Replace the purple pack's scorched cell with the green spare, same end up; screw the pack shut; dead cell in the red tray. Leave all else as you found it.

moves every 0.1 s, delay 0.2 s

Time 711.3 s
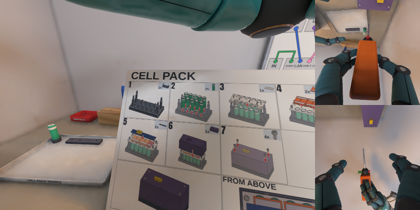C518 R411505280410541514487504401105t500441646i512558647m488567647e536477295 L381477288509583556401500515036t500525645i512473647m488473646e451417264 E493519

R489559498495501482500m500494500e467492487 L458535507498500500500
R489557498496501485500m500495500e468500485 L465537505498499500500
R490552498496501487500e471508484 L475537504498499500500
R493540498497500491500e478509486 L487530503
R496530498498500494500 L496524501
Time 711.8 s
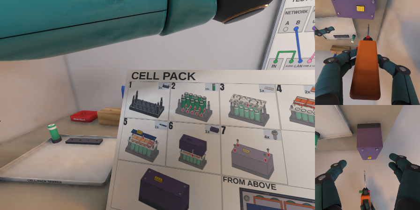C518 R406537279426567511486501401101t500441645i512558647m488559647e520476287 L361497291509585552401502514036t500525645i512473646m488473646e429428270 E493519

R498516499 L501513499
L501503499
hold
hold
E502500
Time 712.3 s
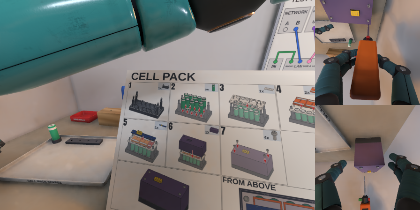C518 R404546278430571510486500401101t500441645i512558647m488558647e515479284 L360504291509585552401501514036t500525645i512473647m488473646e427432271 E493519

E519501
E548502
E582503
E608504
E617504
E608504
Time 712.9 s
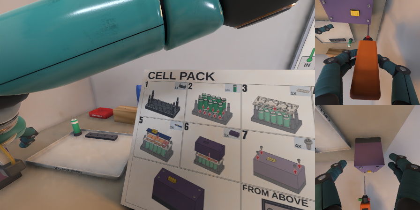C519 R414545293433571521470500405101t500441645i512558647m488558647e524479281 L372504313517585550405501530036t500525645i512473646m488473646e435432283 E502519

E580502
hold
hold
hold
hold
